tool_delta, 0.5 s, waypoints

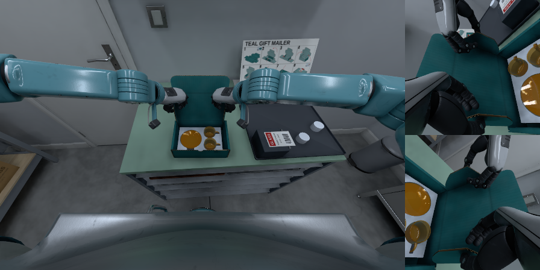R 84 383 383, 18 93 33, -81 -5 58, 21, tips 15 32 122, 21 64 123, 4 73 124. L -106 384 383, -18 93 33, -81 5 -58, 22, tips 16 -32 121, 20 -64 123, 4 -73 124. Base. Head 0 56. Camera 584, 0 83 56, 100 0 0

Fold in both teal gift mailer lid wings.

R508509493481505509525t500478504i500509503m500499502 L507491493518505491525t499522504i501491503m500500502 B500500500 E501499
